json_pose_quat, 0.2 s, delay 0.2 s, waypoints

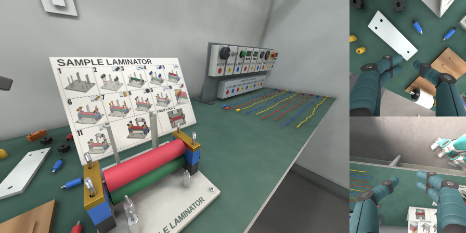R 388 -382 275, 0 0 -100, -71 70 0, 34, tips 0 -26 145, 12 25 147, -12 25 147. L 377 368 107, 0 0 -100, -38 -92 0, 20, tips 0 19 145, 12 -18 146, -12 -18 146. Base. Head 0 26. Camera 200 0 267, 90 0 -44, 0 -100 0
{"right": {"position": [0.388, -0.382, 0.275], "rotation": [0.003, -0.385, 0.923, 0.001], "gripper": 0.034, "thumb": [0.000, -0.026, 0.145], "index": [0.012, 0.025, 0.147], "middle": [-0.012, 0.025, 0.147]}, "left": {"position": [0.377, 0.368, 0.107], "rotation": [0.001, -0.981, 0.196, -0.001], "gripper": 0.020, "thumb": [0.000, 0.019, 0.145], "index": [0.012, -0.018, 0.146], "middle": [-0.012, -0.018, 0.146]}, "base": [0.000, 0.000, 0.000], "head": [-0.001, 0.451]}

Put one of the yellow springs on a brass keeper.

{"right": {"rotation": [0.002, -0.388, 0.922, -0.001], "thumb": [0.000, -0.025, 0.145], "index": [0.012, 0.024, 0.146]}, "left": {"position": [0.366, 0.434, 0.076], "rotation": [0.004, -0.990, 0.144, 0.000], "gripper": 0.023, "thumb": [0.000, 0.021, 0.145], "index": [0.012, -0.019, 0.147], "middle": [-0.012, -0.020, 0.147]}, "base": [-0.001, 0.000, 0.000], "head": [-0.002, 0.451]}
